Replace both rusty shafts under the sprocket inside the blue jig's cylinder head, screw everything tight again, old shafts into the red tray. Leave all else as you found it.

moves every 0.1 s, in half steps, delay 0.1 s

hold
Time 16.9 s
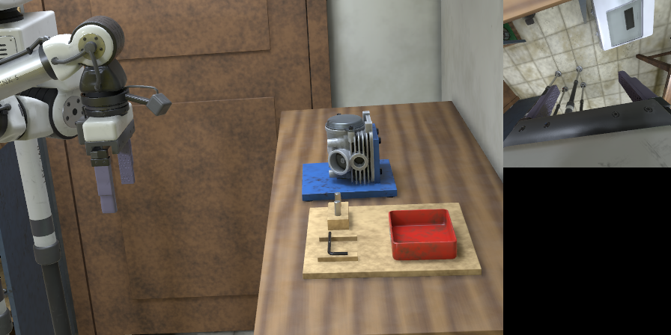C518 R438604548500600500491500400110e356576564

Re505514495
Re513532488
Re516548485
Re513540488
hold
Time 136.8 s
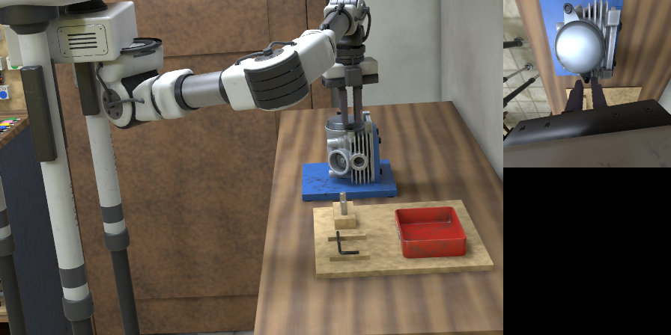C518 R541622678499600500599501513016e502575599

R500512500e500508498
R500508500e500502500
R500504500e498500498
Re500500500
hold
hold
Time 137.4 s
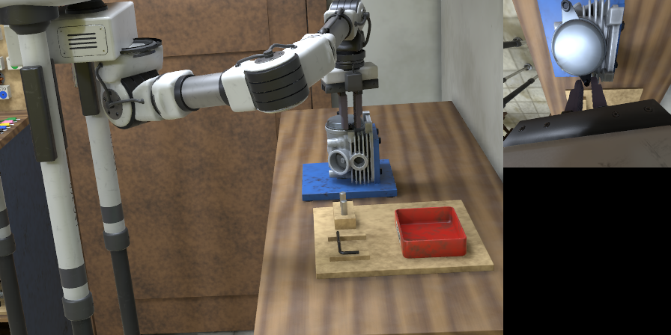C518 R541624678499600500599501513016e503576599

R500500500500500500497
hold
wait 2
R500500500500500500497
hold
R500500500500500500497
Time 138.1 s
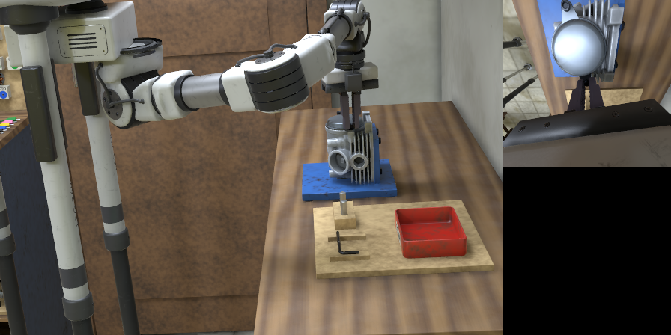C518 R541624678499600500599501513010e503576599

hold
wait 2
R500498500500498500500
R500496500500494500500
R500494500500490500500
R500494500500490500500
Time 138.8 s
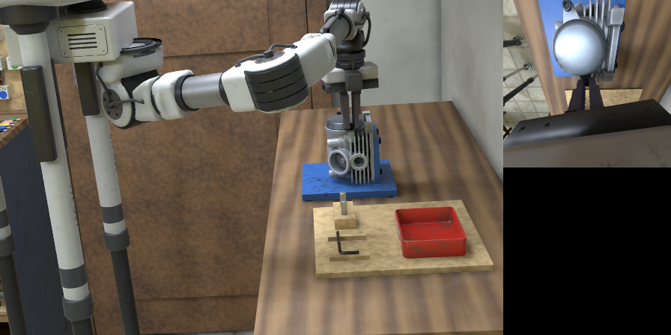C518 R541623678499600500599501516009e503576599

R500490500
R500486500
R500480500500502498500
R500478498500506500500
R506480483
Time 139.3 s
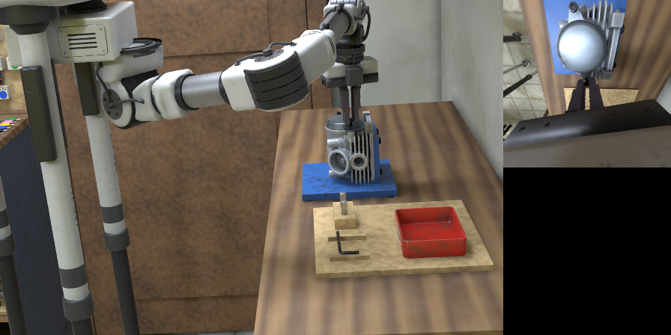C518 R541619678500600500598500519009e502575599

R514486466500502500500
R524508444500502500500
R533534425500504500500e470522461
R537558416e466532458
R535570415500502500500e469540463
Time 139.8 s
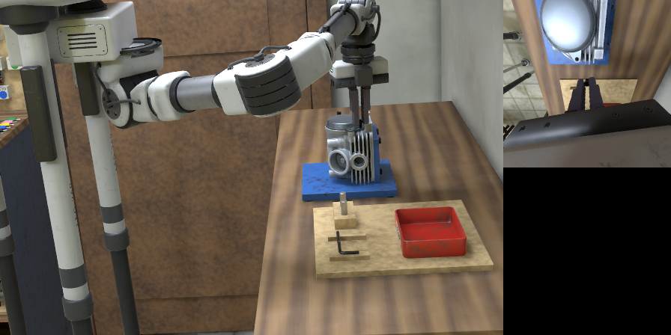C518 R547622664499600500599501515009e496579591

R533580421e472546467
R529586431500502500500e473544472
R522588445e481544482
R517582461e486540487
R511564480
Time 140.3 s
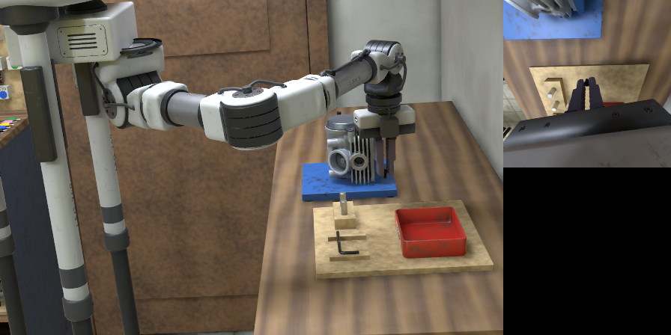C518 R554642646499600500599501514009e490589585

R504546493
R500532500
R500520500
R500510500500502500500
hold
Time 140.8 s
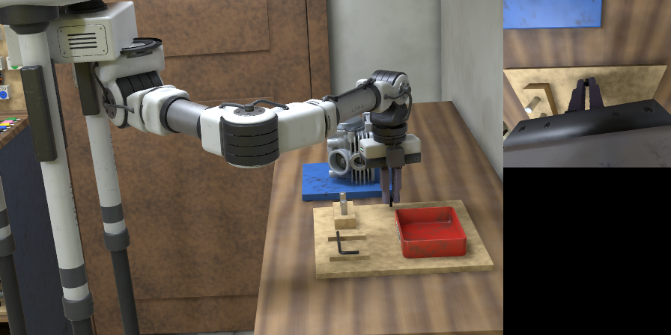C518 R555655644499600500599501514009e490595584

hold
R500500500500500500507
hold
hold
hold
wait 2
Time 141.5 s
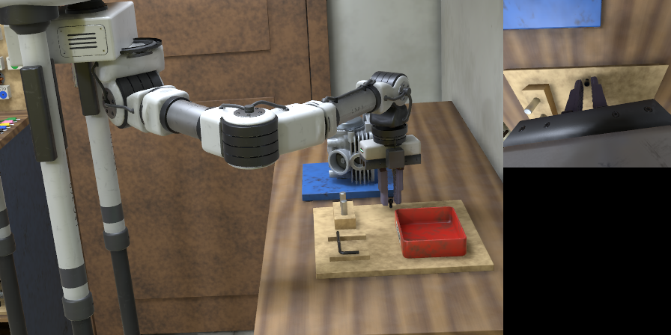C518 R555655644499600500599501513016e490595584

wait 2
R500498500
R500492500
R500486500
R500480500
R500468502
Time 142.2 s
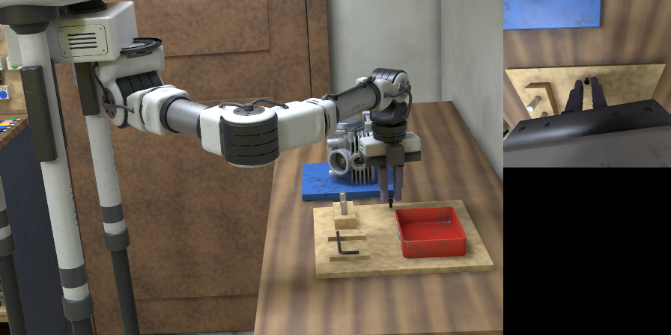C518 R555652644499600500599501513016e490594584

R499454504
R495436513
R490414527e510448510
R485404548e517440518
R479406569e528446531
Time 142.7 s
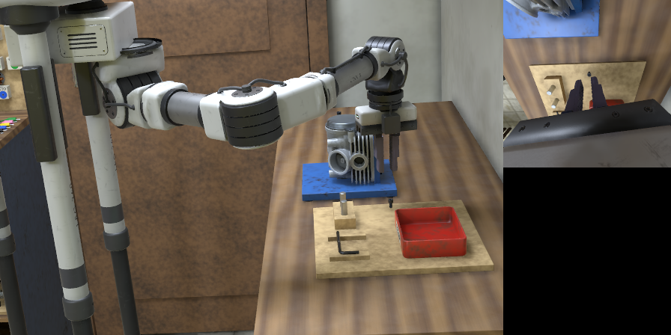C518 R554635648499600500599501513016e491587585

R475418587e536454541
R472432598e542460550
R468448608e545462559
R467462614e547470566
R467474616500500500500e548476572
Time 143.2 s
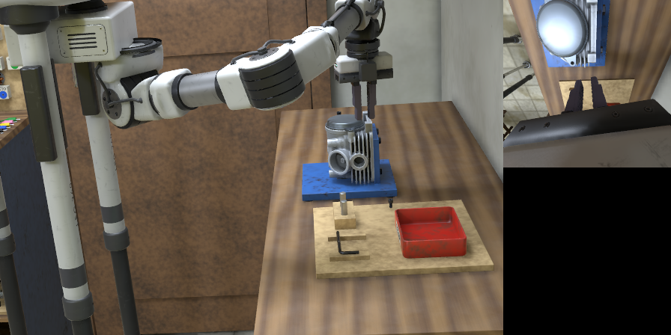C518 R546615677499600500599501513016e503573601

R467486616e545478575
R471500606e540486572
R475510587
R481516561
R488518538
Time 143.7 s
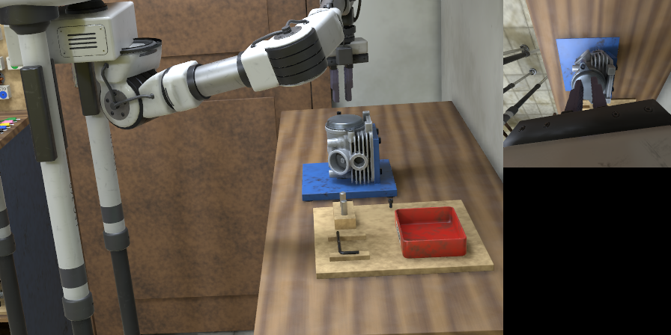C518 R539615701499600499599501513016e512570616

R495516521
R498512508
R500508502
R500504500
hold
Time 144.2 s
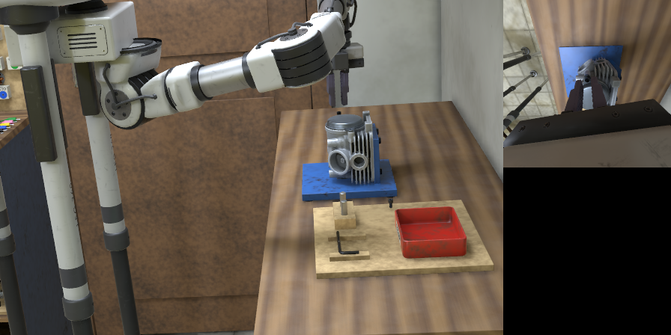C518 R538618705499600500599501513016e514571620

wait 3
R500508500500500498500
R500514498
R500518498
R500518500
R500514500
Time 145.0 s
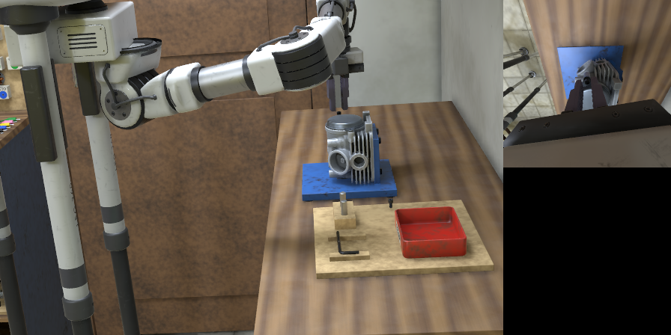C518 R538622705500600500599500513016e515573620

R500510500e500500500
R500508500e500496502
hold
R500502500
hold
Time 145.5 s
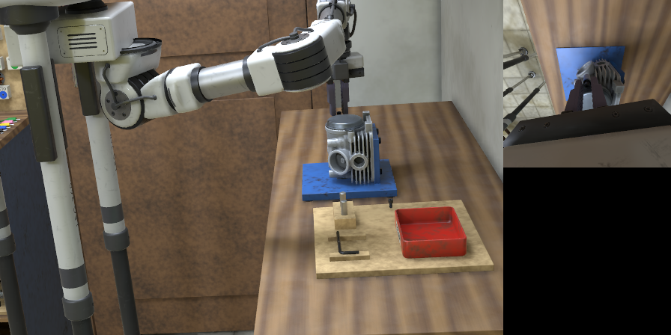C518 R538624705500600500599500513016e514573619

hold
R500500500500498500497
hold
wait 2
R500500500500500500497
hold
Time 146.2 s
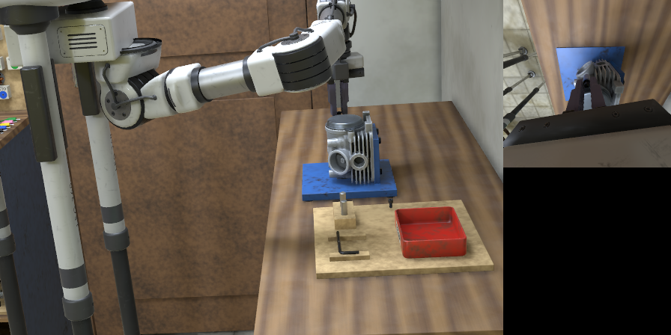C518 R538624705500600500599500514010e514574619

R500500500500502500497
hold
hold
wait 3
R500500500500496500500
R500498500500492500500
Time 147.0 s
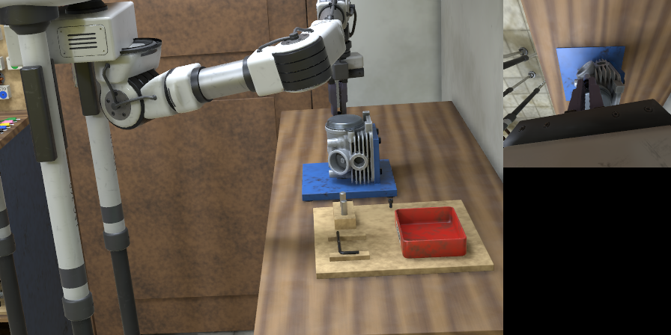C518 R538624705500600500599500513009e514573619

R500494500500490500500
R500492500500490500500
R500490500
R500486500
R500480500500502500500
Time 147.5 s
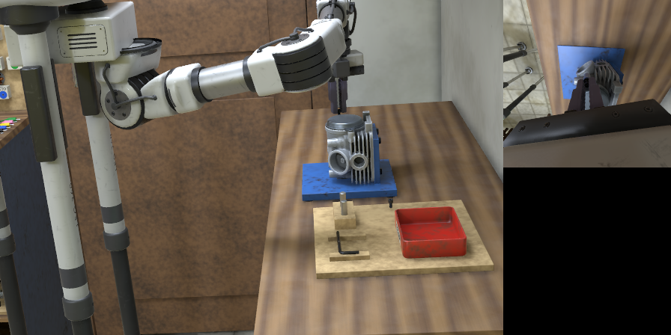C518 R538622705500600500598500520009e514573620

R500476498500506500500
R502472482
R505470460498504500500e482482469
R508476426e468488442
R512486398500502500500e456502421
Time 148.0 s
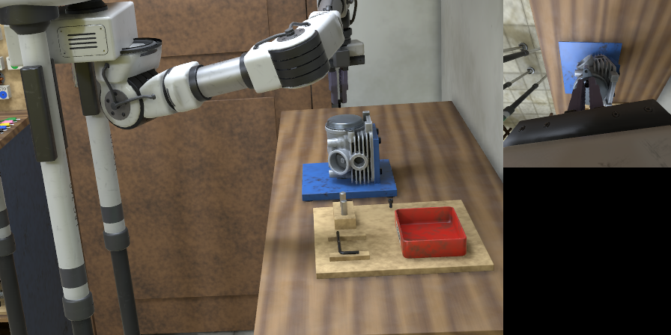C518 R539615701500600500599500517009e513570617

R513500382e448516411
R514512378500502500500e441520412
R512524378e437528415
R514534380500502500500e437530425
R513546384e437534433
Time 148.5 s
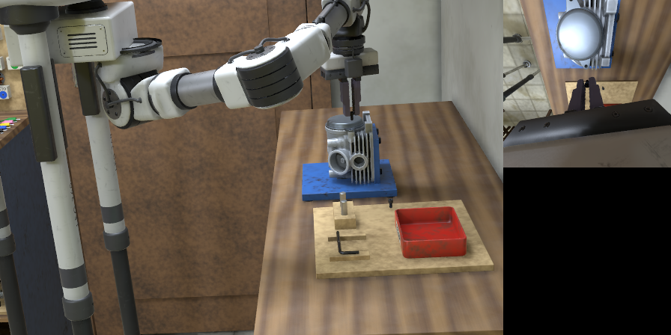C518 R542616670500600500599500515009e498574594

R514558390500502500500
R511574402
R510588416498502500500e455550464
R507596438e465548474
R505596460
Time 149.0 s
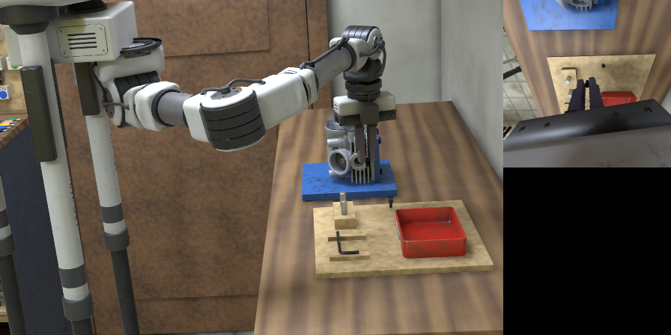C518 R545637640500600500599500514009e481589578

R502580480
R502558492e493528496
R500536498500502500500e498514500
R500522500e500506500
R500510500
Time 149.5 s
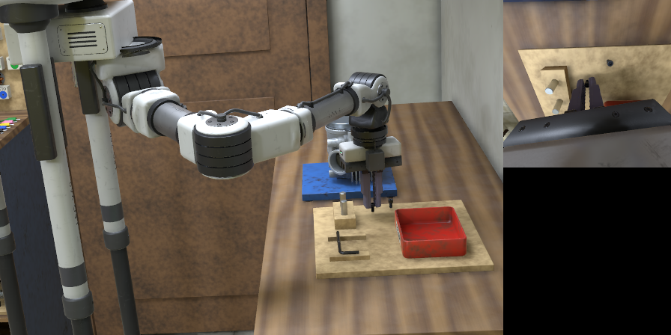C518 R545653636500600500599500513009e479596577

R500502500
hold
hold
R500500500500500500507
hold
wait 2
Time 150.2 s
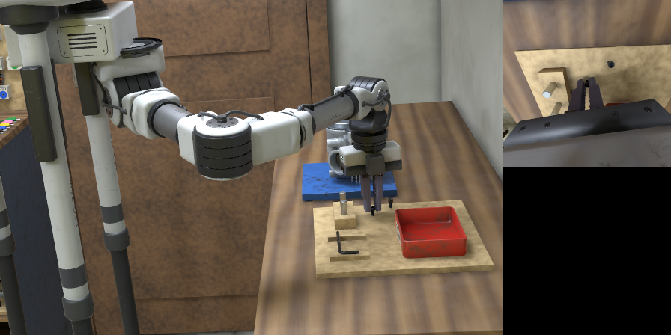C518 R545654636500600500599500513013e479597576

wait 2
R500498500
R500492500
R500486500
R500480500
R500480500
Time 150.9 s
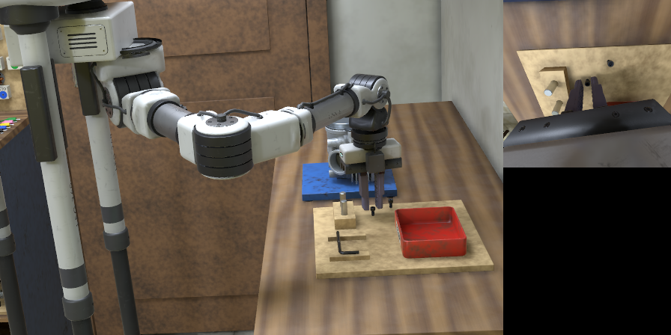C518 R545653636500600500599500513016e479596576

hold
hold
hold
R500478502500506500540
R499452506500514500540
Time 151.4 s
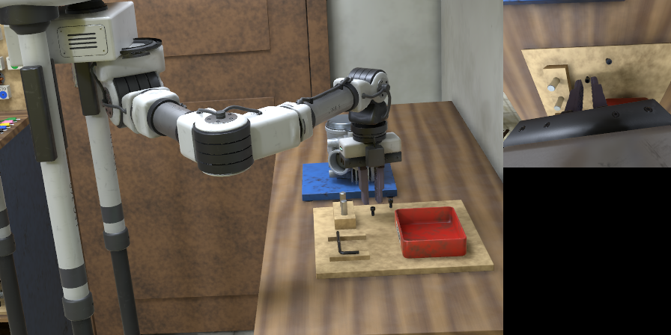C518 R545650636500600500599500513016e479595576

R498424518500528500540
R498410530500542500540e518446512
R495412544500550500540e523440517
R492424554500556500540e529448525
R493440560500558500540e536456532
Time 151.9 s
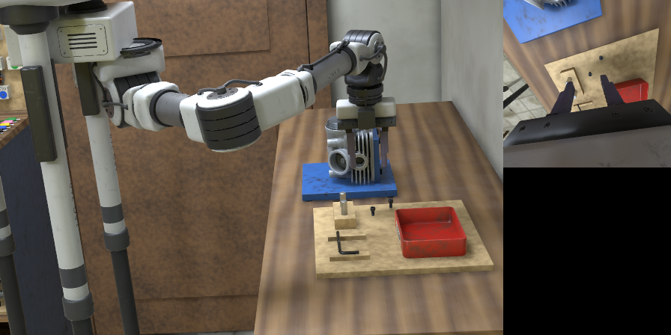C518 R544631643501600500599499483056e482584579

R494450564500558500500e534460532
R494458566502558500500e532458533
R494468566502558500500
R494474566500558500500
R493478568500558500500
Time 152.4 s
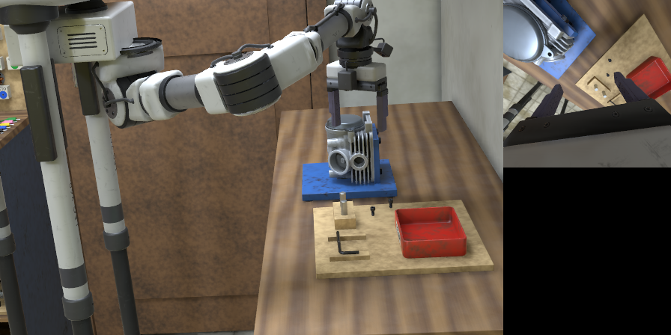C518 R543618660500600500575499434096e491572588

R493484568502558500500e528466541
R492488566502558500500e526466542
R492492564500558500500e525468544
R494496564500556500500e525472544
R493502560500556500500e522476542
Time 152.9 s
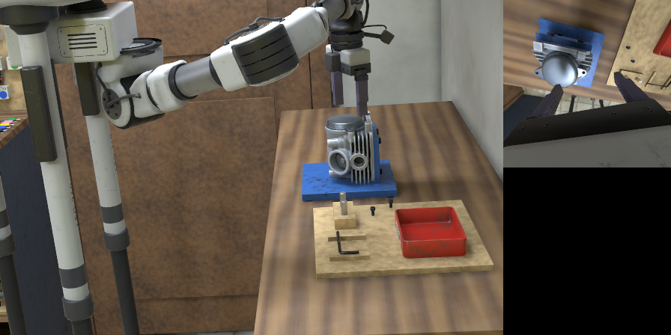C518 R541613678500600499530499405096e499563600

R495506552500554500500
R496506538502546500500e519502527
R498508526502536500500e519520514
R499508514500526500500e513518507
R501506506500516498500
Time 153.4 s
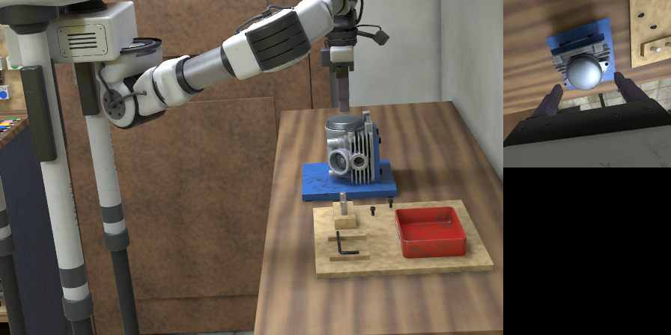C518 R540615690499600500485500401096e505561609

R499504504500508498500
R500502502500506500500
hold
hold
hold
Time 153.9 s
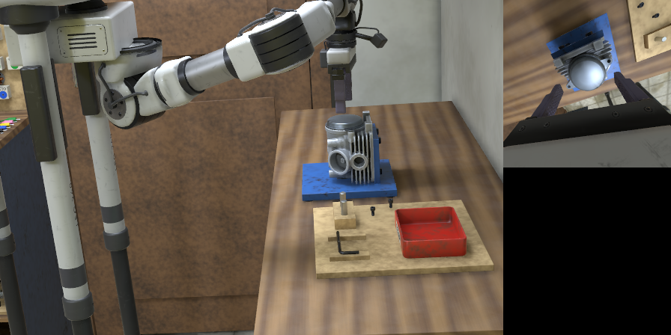C518 R540615692500600499476499403096e506562609

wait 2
R500516500
R498534498500498500500
R498540498
R500538500500496500500
R500530500
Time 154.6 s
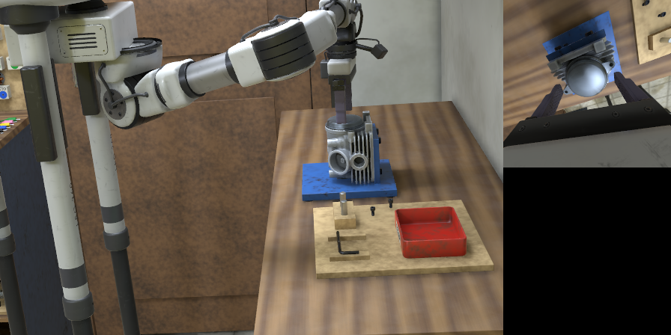C518 R540622691500600499477499403096e507565609

R500522500502498500500
R500510500
R500502500500498500500
R500500500
hold
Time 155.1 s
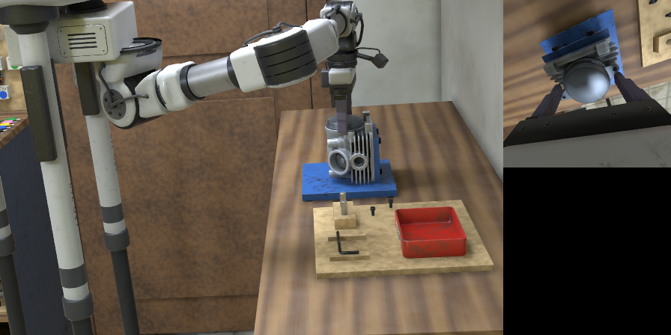C518 R540626691500600500479500402096e507568608

R500500500500500500460
R500500500500496500460
R502500500500492500460
hold
hold
R502500500500496500460
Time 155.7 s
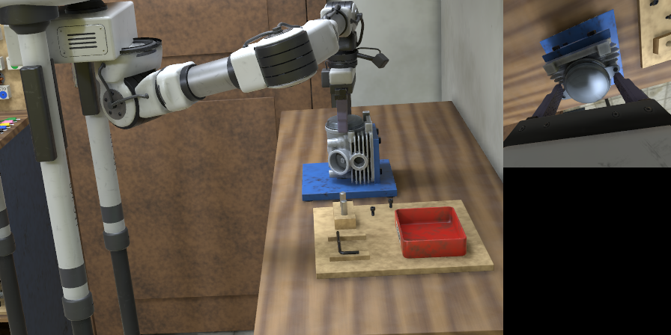C518 R540626691499600500482500402084e507569608

R500500500500498500490
R500500500500498500490
R500500500500496500490
hold
hold
hold
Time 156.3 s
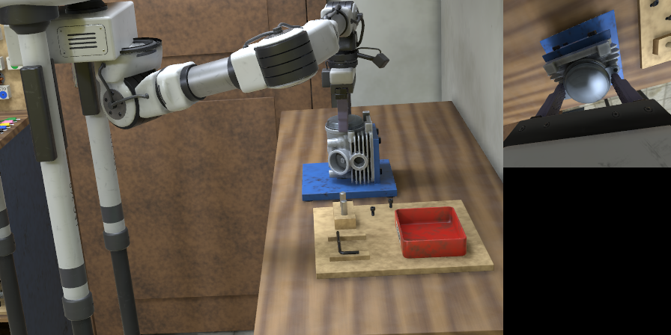C518 R540626691499600500482500402085e507569608

R500496500500496500500e498490502
R500492500500492500500
R500490500498490500500
R500486500498488500500
R500482500500486498500
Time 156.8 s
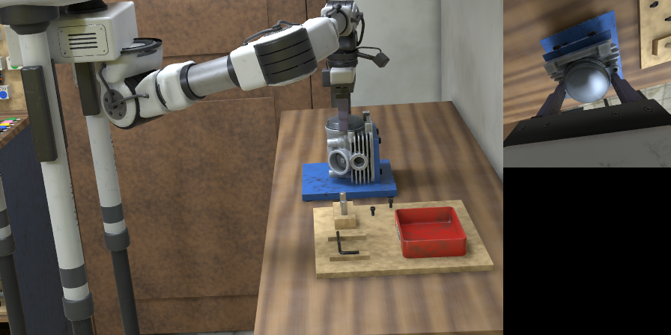C518 R540626691499600500484499401084e507567609

R500478500500486498500
R500474500500486498500
R500480500500490500500
hold
hold
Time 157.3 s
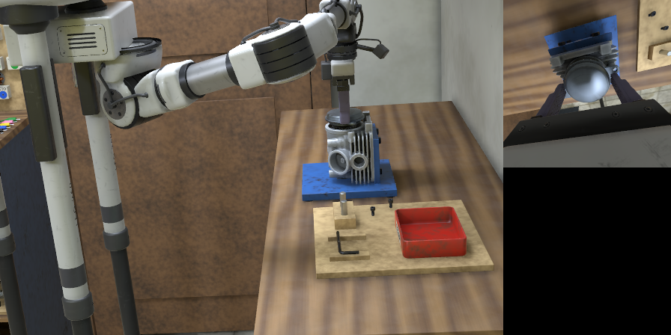C518 R540622691499600500492500400084e507566609

hold
R500498500
R500498500
R500490500
R500480500
R501466506
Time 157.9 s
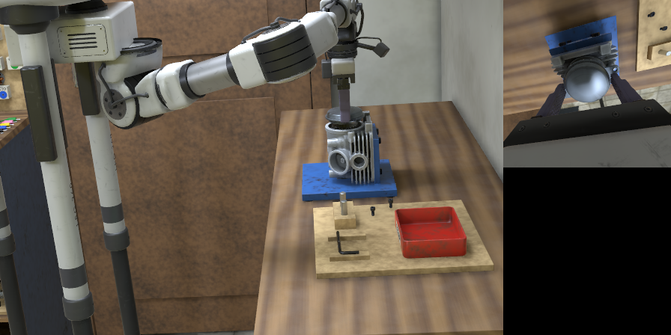C518 R540620691500600500491500400084e507566609

R502456519
R508452549498502500500
R514456579498506500500e528470578
R517478602500506500500e535478595
R519502611500504500500e537496604
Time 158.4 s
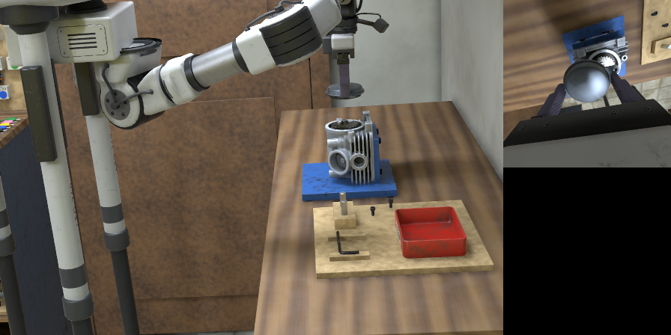C518 R542609704499600499489499401084e510561619

R519532611500504500500e536518600
R519556602502504498500e531528593
R515578589502504498500e526538579
R513592574500504500500e520546566
R510604557500504500500e517552553
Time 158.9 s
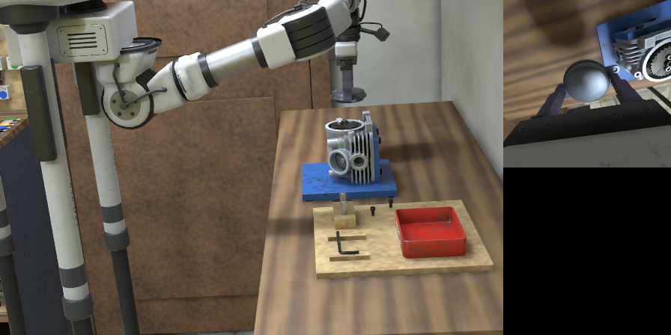C518 R547622731499600499485499401084e519565645

R507612542e514558538
R505612526502502498500e512558521
R503604515e509554514
R503582507e506542510
R501560504e503530505
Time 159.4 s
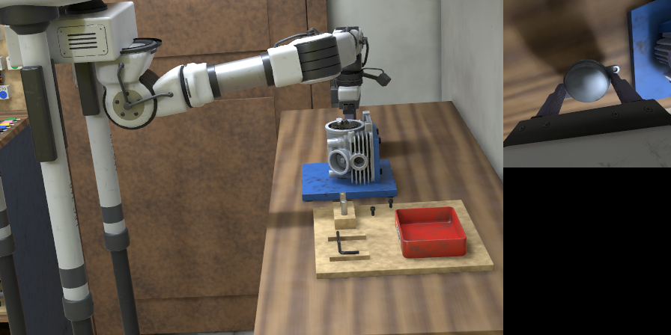C518 R549651740499600500483499401084e523580655

R500538500
R498526500
hold
R500502500
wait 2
R500504500500502500513
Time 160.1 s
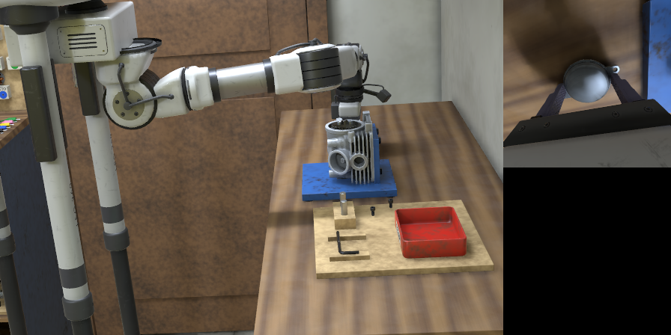C518 R549658740500600500483500401083e523585656

hold
hold
hold
hold
hold
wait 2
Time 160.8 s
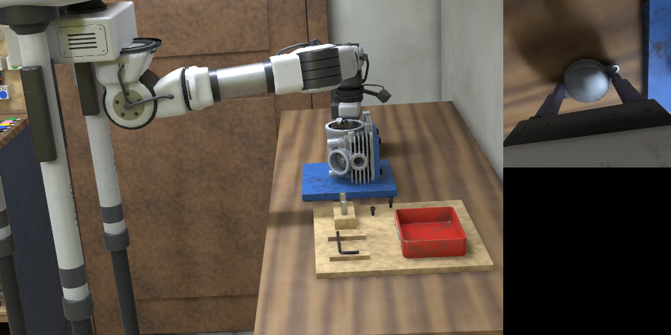C518 R549659740500600500482500402097e523585656

R500494500
R500488500
R500482500
R500476500
R500472500
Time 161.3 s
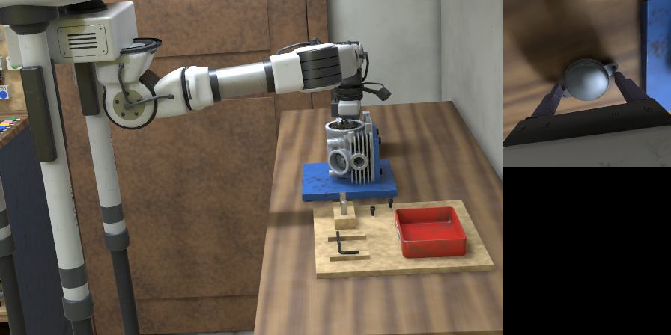C518 R549656740500600500482500402096e523584656

R500472498
R500480500
R500490500
hold
hold
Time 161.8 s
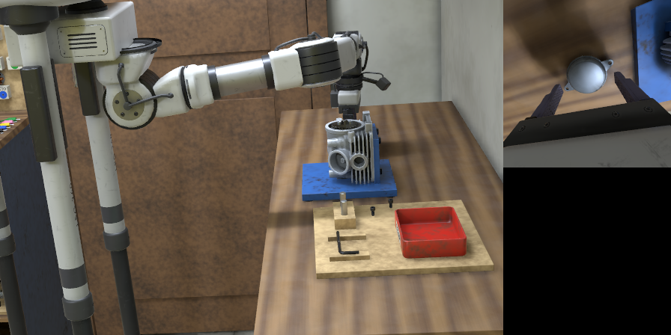C518 R549651740500600500482500402096e523582655

hold
R500478498500496500460e498482500
R503450495498492498460e495470493
R505420487499488496460e494456490
R507404477499482496500e490448479
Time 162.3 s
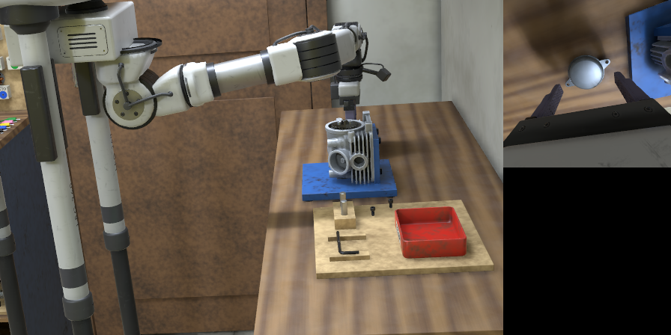C518 R549643739501600499486500401096e523578655

R513396458499476494500e486444460
R517398440498472491460e483446447
R521410423496468491460e480454432
R522424409496466491460e476462421
R521442396496464489460e470470410
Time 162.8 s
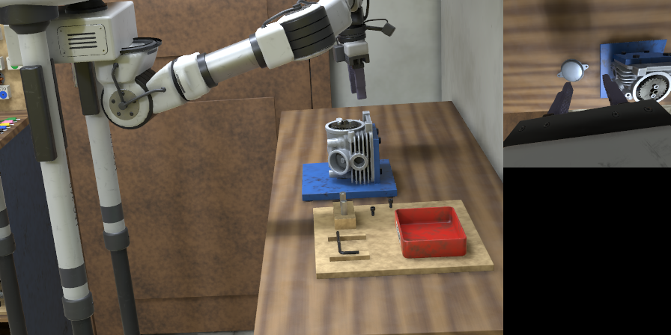C518 R553617724509600499512498401056e519564643

R514456386494464489460e464480400
R509470381492464490467e459488397
R504480380492464490500e453496396
R494492378492464490500e445504394
R486500378492464490500e437510394
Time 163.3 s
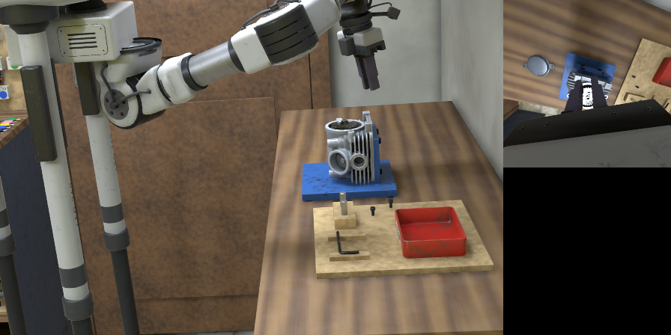C518 R555608689520598498547489412011e505560610

R479508381490466490500e430514399
R472512383490468490500e421520403
R468518385490470492500e414526408
R461522385490470492500e406530414
R456526390490470492500e397534418
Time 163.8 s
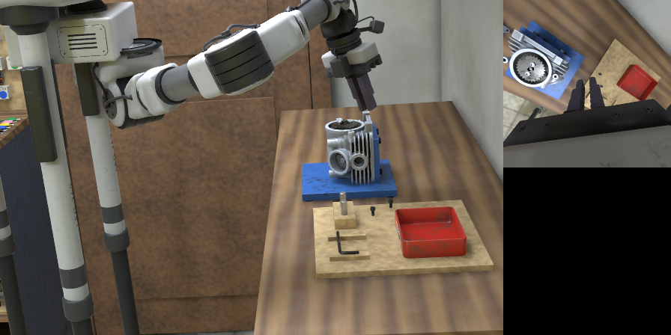C518 R548611660529596498568477430011e488564588

R454530392490472492500e389540427
R452532393489474494500e383546436
R449536397487474493500e378548447
R446540398487472493500e368550457
R446544400487472493500e360554467
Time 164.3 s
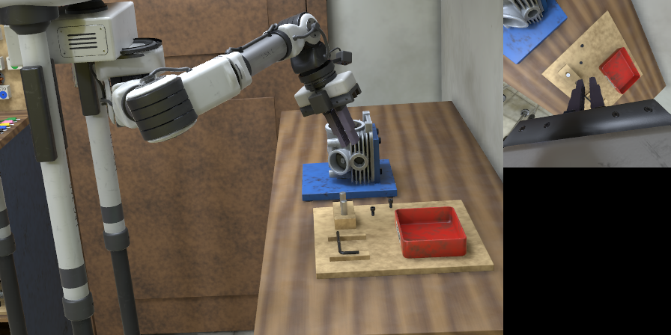C518 R533621629538592497582465455011e449579566

R447550403488474491500
R449556405487474493500
R456562411485474493500
R465566417485474493500e388554519
R481566437487476493500e420542519
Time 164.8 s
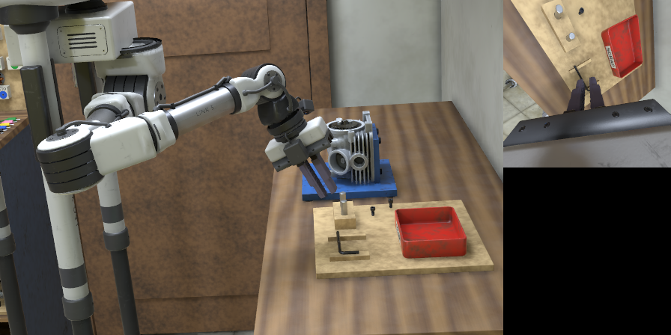C518 R520636604546589497587454482011e414596566

R497560458489482494500
R505546477493488496500
R509530488494492499500
R507518495
R504510499498498500500
